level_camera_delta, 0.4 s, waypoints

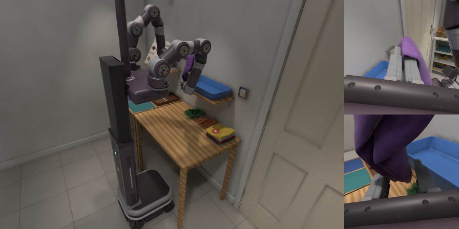R 121 515 1384, 0 14 99, 99 -14 2, 47. L 137 329 1385, 92 6 -39, -39 29 -87, 7. Base. Camera 951, 1 50 86, 100 -2 0

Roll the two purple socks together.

R500500500500500500486 L500500499500499500500 B500500500
